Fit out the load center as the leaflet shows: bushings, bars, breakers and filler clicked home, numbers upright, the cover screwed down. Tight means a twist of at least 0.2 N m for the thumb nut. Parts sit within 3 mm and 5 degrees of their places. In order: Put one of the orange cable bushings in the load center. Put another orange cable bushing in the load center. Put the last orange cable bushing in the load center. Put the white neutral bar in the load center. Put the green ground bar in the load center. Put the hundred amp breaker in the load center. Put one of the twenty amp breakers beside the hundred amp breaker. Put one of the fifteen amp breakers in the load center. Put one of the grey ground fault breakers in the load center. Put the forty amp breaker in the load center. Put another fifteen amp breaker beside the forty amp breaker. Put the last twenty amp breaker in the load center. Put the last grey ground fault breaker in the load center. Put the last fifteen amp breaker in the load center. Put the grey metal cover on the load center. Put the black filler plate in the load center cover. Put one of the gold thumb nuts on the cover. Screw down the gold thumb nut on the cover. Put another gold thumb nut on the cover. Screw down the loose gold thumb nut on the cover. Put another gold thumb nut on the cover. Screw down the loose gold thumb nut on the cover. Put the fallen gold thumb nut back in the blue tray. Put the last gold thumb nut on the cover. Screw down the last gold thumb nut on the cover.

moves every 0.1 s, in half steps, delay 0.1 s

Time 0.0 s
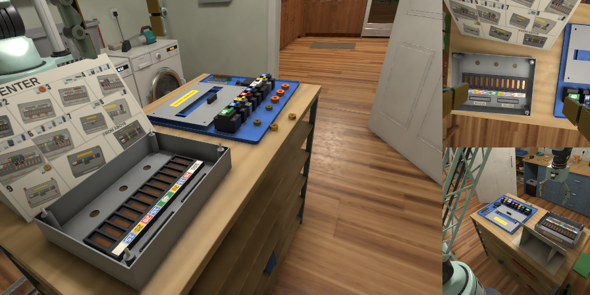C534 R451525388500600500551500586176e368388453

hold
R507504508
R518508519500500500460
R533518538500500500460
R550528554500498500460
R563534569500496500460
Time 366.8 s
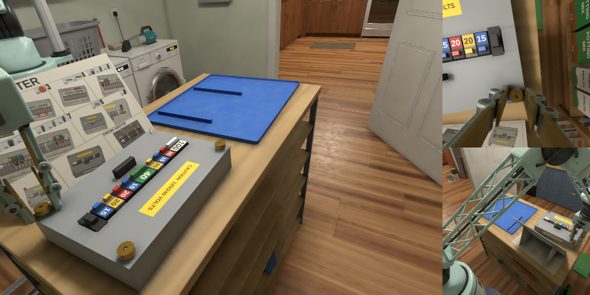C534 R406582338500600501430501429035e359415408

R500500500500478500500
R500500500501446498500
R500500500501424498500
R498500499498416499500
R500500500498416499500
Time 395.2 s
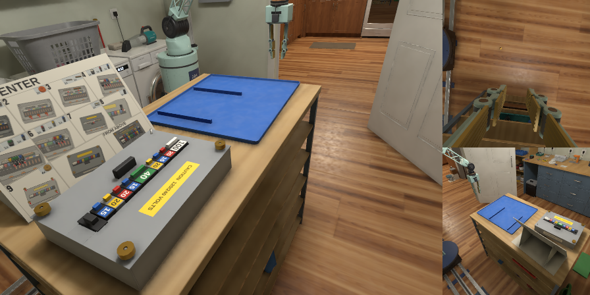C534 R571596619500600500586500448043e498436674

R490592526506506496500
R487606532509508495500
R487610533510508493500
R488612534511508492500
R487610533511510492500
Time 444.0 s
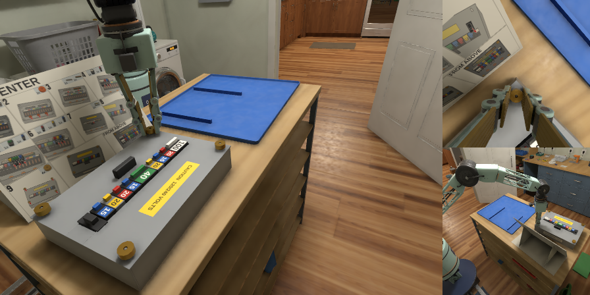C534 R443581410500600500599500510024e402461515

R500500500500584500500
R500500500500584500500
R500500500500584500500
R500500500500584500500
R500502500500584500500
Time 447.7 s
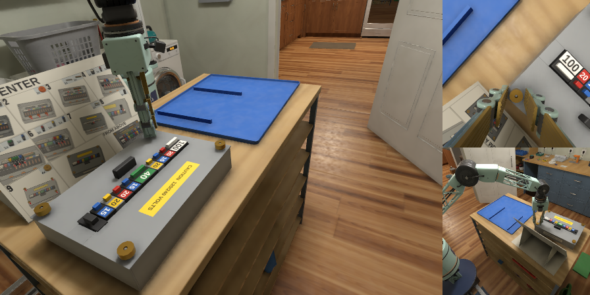C534 R443582410500600500522500402035e402461515

R500500500500416500500
R500500500500416500500
R500500500500416500500
R500500500500416500500
R500500500500416500500
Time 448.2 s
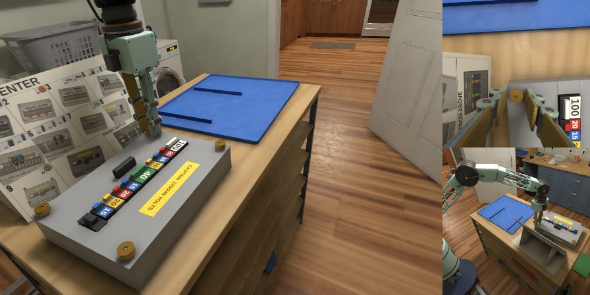C534 R443582410500600500583500443035e402461515

R500500500499416502500
R500500500499416502500
R500500500500416500500
R500500500500416500500
R500500500500418500500
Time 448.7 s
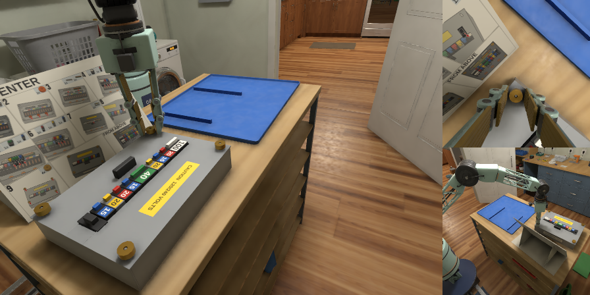C534 R443582410500600500599500516035e402461515

R502498501500418500500
R500500500500416500500
R500500500500416500500
R500500500500416500500
R500500500499416502500
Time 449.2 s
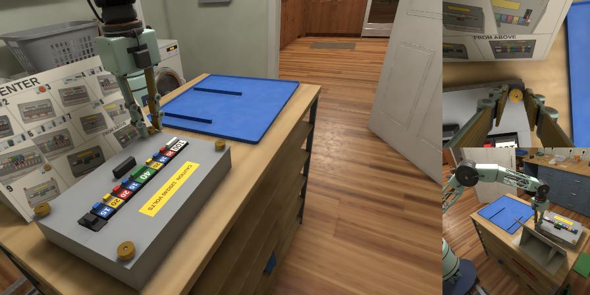C534 R443582410500600500561500579035e402461515

R500500500499416502500
R500500500500416500500
R498500499500416500500
R500500500500418500500
R500500500500418500500
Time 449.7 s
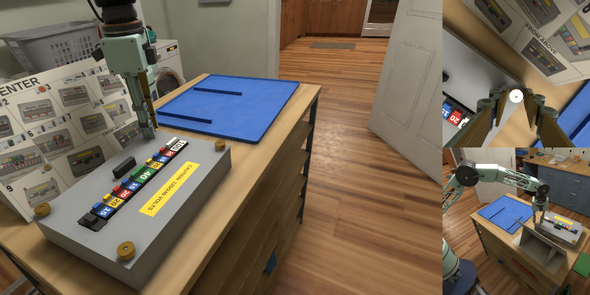C534 R443581410500600500490500600035e402461515

R500498500500416500500
R500500500500416500500
R500500500500416500500
R500500500500416500500
R500500500500416500500
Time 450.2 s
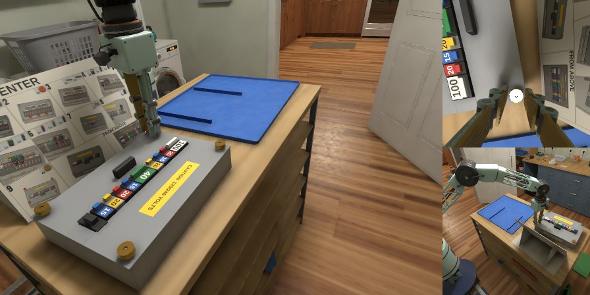C534 R443581410500600500425500566035e402461515

R500500500500422500500
R500500500500450500500
hold
hold
hold
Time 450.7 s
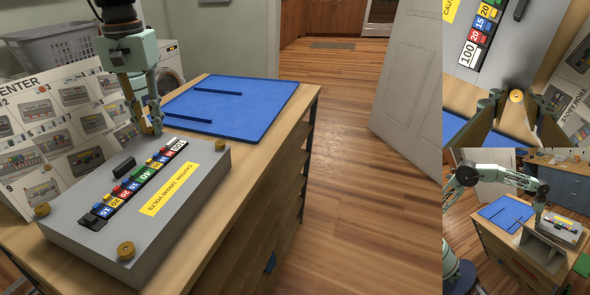C534 R443581410500600500402500519035e402461515

R500500500500500500465
hold
hold
hold
hold
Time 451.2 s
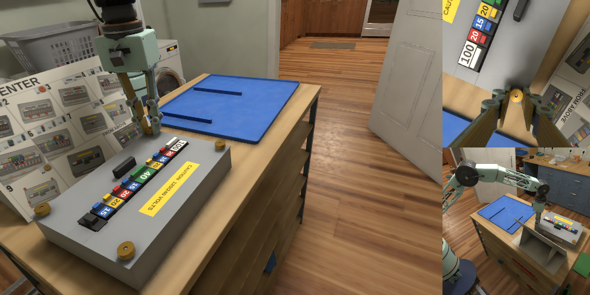C534 R443581410500600500402500519025e402461515

hold
R500500500500506500500
R500500500500534500500
R500500500500564500500
R500500500500582500500
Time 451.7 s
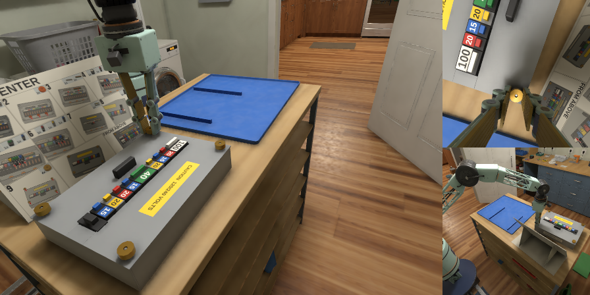C534 R443581410500600500406500534024e403461515

R500500500500584500500
R500500500500584500500
R500500500500584500500
R500500500500584500500
R500500500500582500500
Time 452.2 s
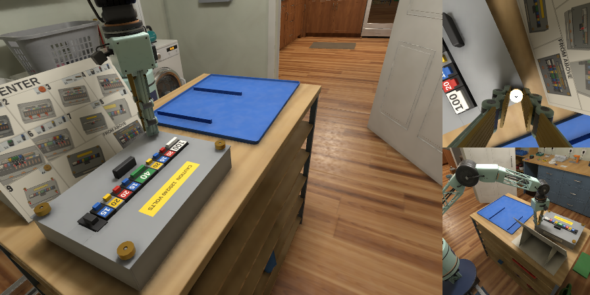C534 R443581410500600500455500589024e403461515

R500500500500584500500
R500500500500584500500
R500500500500584500500
R500500500500582500500
R500500500500584500500
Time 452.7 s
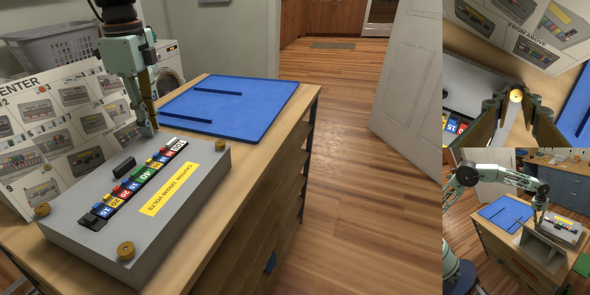C534 R443581410500600500528500596024e403461515

R500500500500584500500
R499500502500584500500
R499500502500584500500
R499500502500584500500
R499500502500584500500
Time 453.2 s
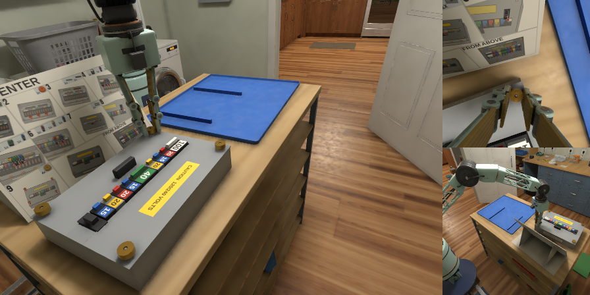C534 R443581410500600500587500550024e402461515

R499500502500582500500
R499500502500584500500
R499500502500584500500
R499500502500584500500
R500500500500584500500
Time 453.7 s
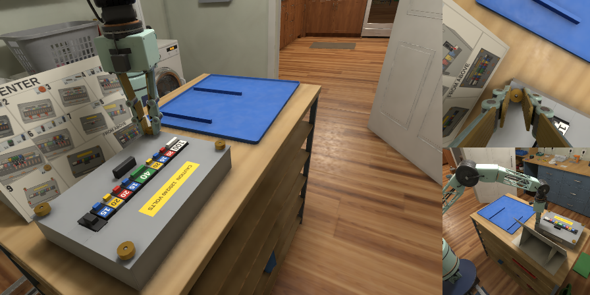C534 R443581410500600500597500478024e402461515

R500500500500584500500
R502500501500584500500
R502500501500584500500
R502500501500584500500
R500500500500582500500
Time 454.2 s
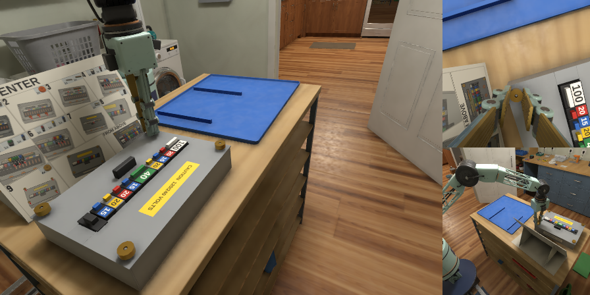C534 R443581410500600500555500417024e402461515

R500500500500582500500
R500500500500584500500
R502500501500584500500
R502500501500584500500
R502500501500584500500
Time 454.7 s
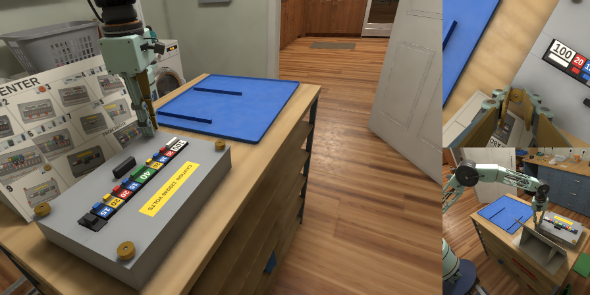C534 R443582410500600500484500401024e402461515

R500500500500584500500
R500502500500584500500
R500502500500584500500
R500502500500562500500
R500500500500530500500
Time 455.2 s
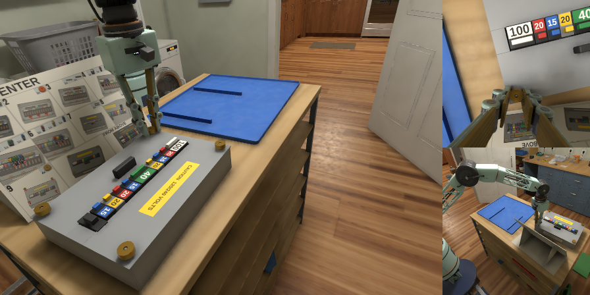C534 R443582410500600500421500439024e403461515

hold
hold
R500500500500500500511
hold
hold
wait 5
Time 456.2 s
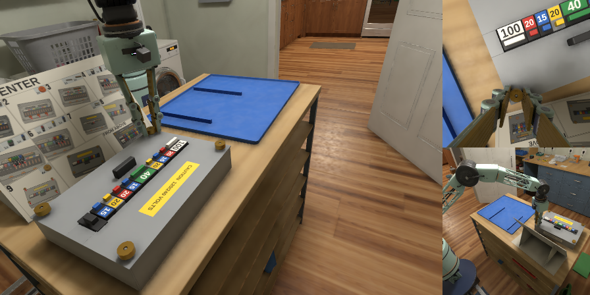C534 R443582410500600500417500444031e403461515

hold
R500500500500478500500
R500500500500446500500
R500500500500424500500
R500500500500416500500
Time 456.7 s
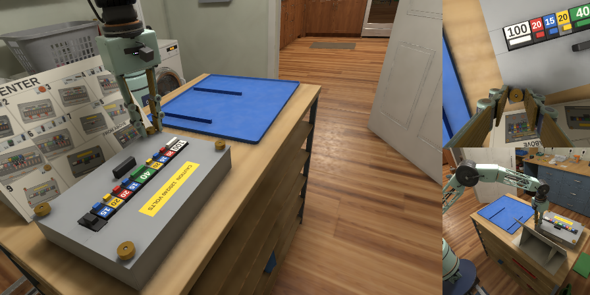C534 R443582410500600500427500431035e403461515

R500500500500416500500
R500500500500416500500
R500500500500416500500
R500500500500416500500
R500500500500416500500
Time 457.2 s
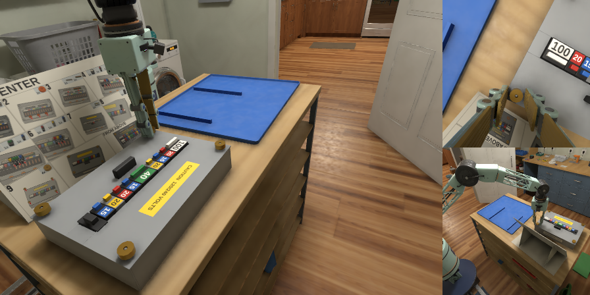C534 R443582410500600500494500400035e403461515

R500500500500416500500
R500500500500416500500
R500500500502416501500
R500500500502416501500
R500500500500416500500
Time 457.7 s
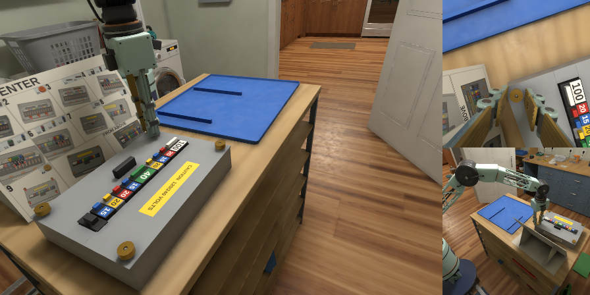C534 R443582410500600500565500424035e402461515

R500500500500418500500
R500500500500416500500
R501500498500416500500
R500498500500416500500
R500500500500418500500
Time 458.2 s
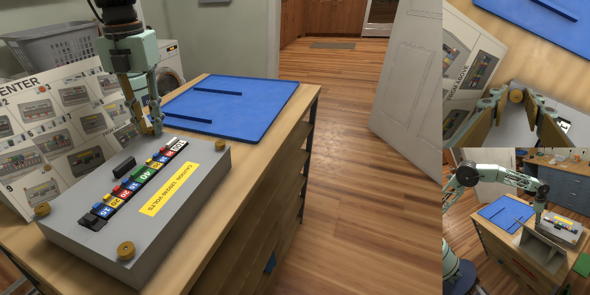C534 R443582410500600500599500489035e402461515

R500502500500416500500
R500500500500416500500
R500498500500416500500
R500500500500416500500
R500500500500416500500
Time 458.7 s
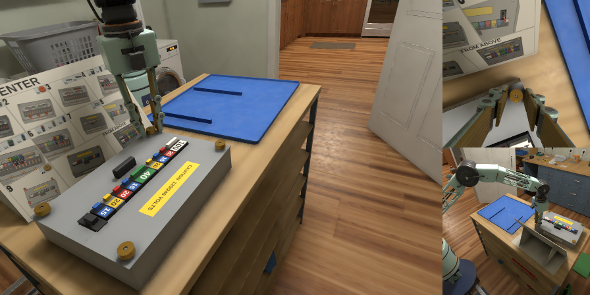C534 R443581410500600500580500560035e402461515

R500500500500418500500
R500500500500418500500
R500500500500416500500
R500500500500416500500
R500500500500416500500
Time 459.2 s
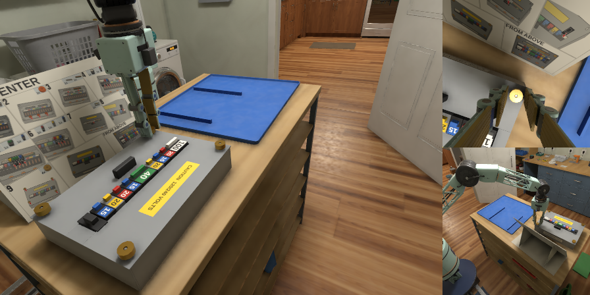C534 R443581410500600500517500598035e402461515

R500500500500416500500
R500500500500416500500
R500500500500432500500
R500500500500464500500
R500500500500490500500
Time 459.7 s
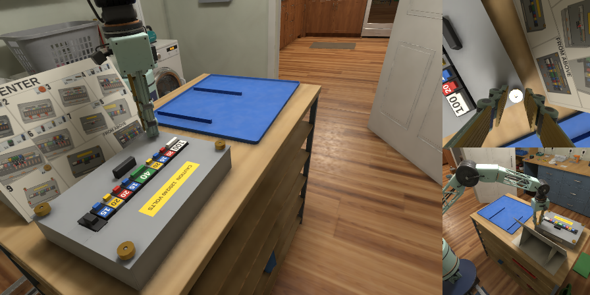C534 R443581410500600500448500585035e403461515

hold
hold
R500500500500500500465
hold
hold
hold
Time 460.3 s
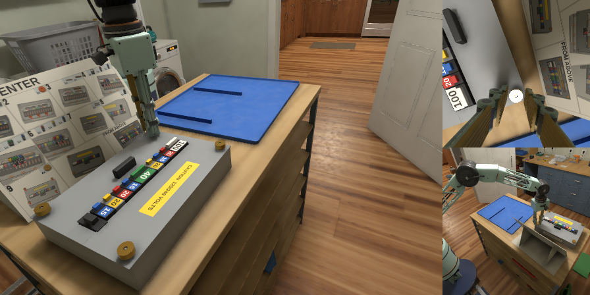C534 R443581410500600500444500583034e403461515

hold
hold
R500500500500516500500
R500500500500548500500
R500500500500574500500
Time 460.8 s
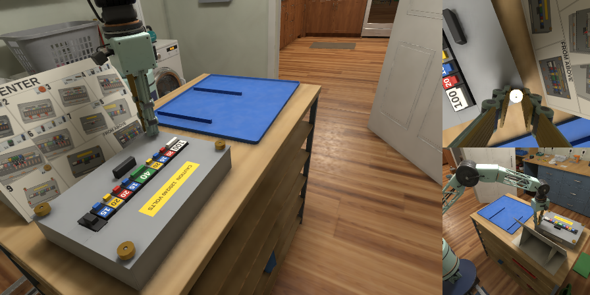C534 R443581410500600500447500585024e403461515

R500500500500584500500
R500500500500584500500
R500500500500584500500
R500500500500584500500
R500500500500586500500
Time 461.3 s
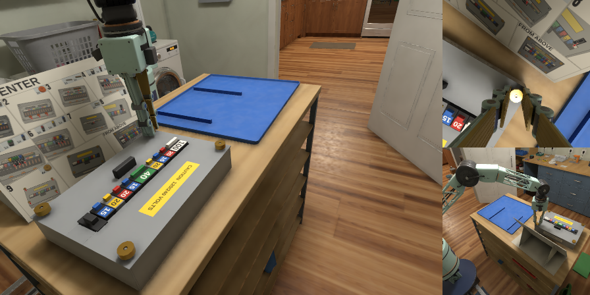C534 R443581410500600500515500599024e402461515

R500500500500586500500
R500500500500584500500
R500500500500584500500
R500500500500584500500
R500500500500584500500
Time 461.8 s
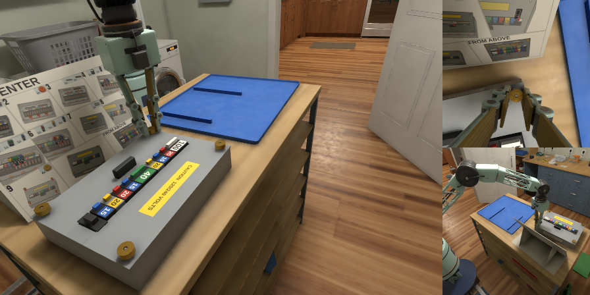C534 R443582410500600500580500561024e402461515

R500500500500584500500
R500500500500584500500
R500500500500584500500
R500500500500584500500
R500500500500584500500
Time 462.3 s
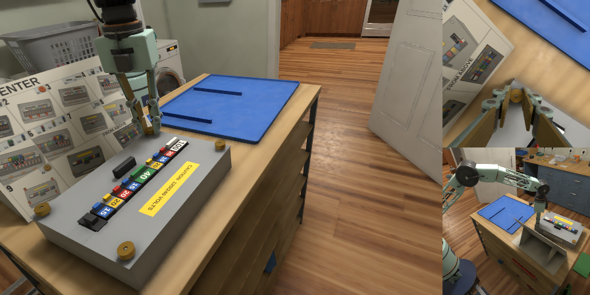C534 R443582410500600500599500489024e402461515

R500500500500586500500
R500500500500578500500
R500500500500568500500
R500500500500558500500
R500500500500556500500
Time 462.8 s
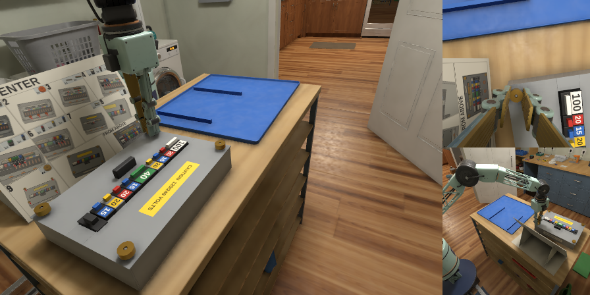C534 R443582410500600500568500427024e402461515

R500500500500556500500
R500500500500556500500
R500500500500556500500
R500500500500558500500
R500500500500546500500
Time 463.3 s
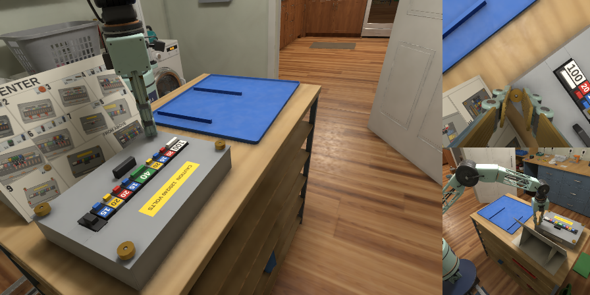C534 R443582410500600500526500403024e402461515

R500500500500526500500
hold
hold
R500500500500504500519
hold
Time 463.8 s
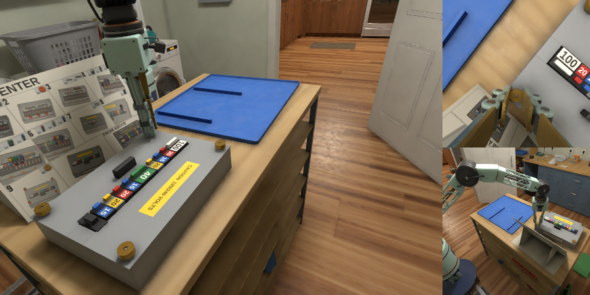C534 R443582410500600500507500400024e402461515

hold
hold
hold
hold
R500484500
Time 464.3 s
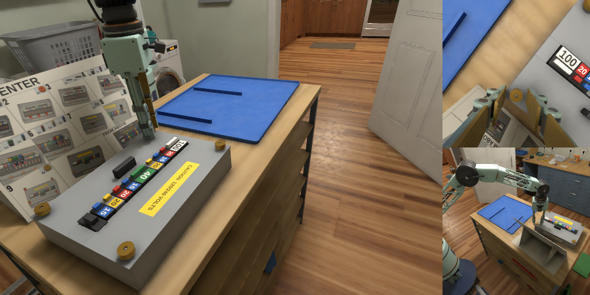C534 R443582410500600500505500400043e402461515

R500462500
R500430500
R500410496
R503400484
R505402469
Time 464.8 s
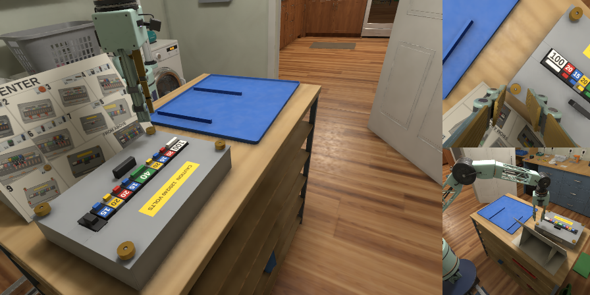C534 R443566409500600499505499400043e401458517

R506416459
R505432452
R504450453
R505464460
R505476471
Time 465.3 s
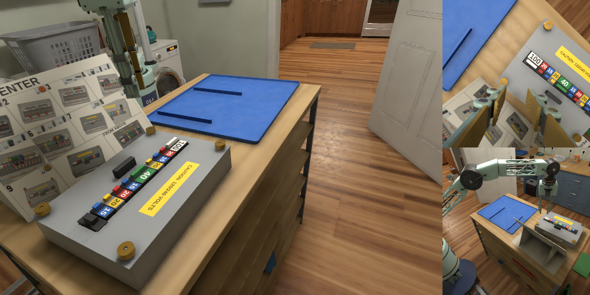C534 R444547399500600500505500400043e403466511

R503486479
hold
R500498496
hold
R500502500
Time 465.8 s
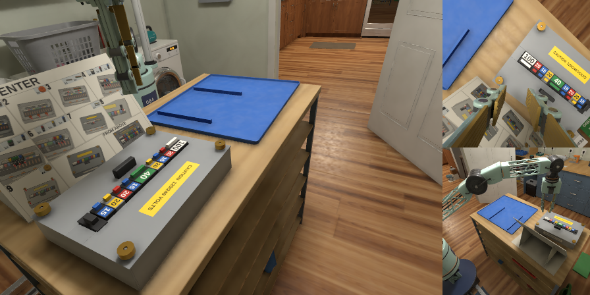C534 R445544395500600500505500400043e404474505

hold
hold
hold
hold
hold
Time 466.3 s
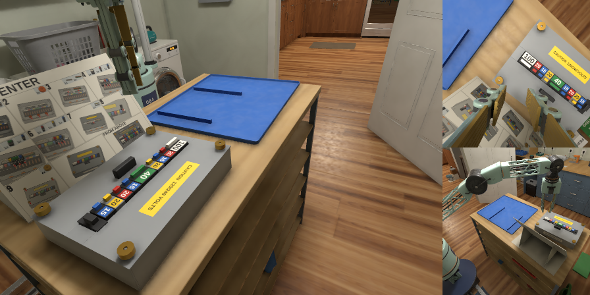C534 R445544395500600500505500400043e404474506

hold
hold
hold
hold
hold
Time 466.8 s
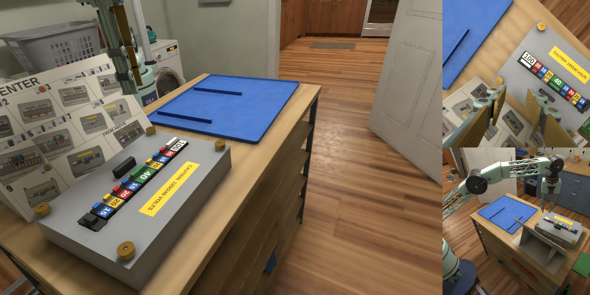C534 R445544395500600500505500400043e404474506

done
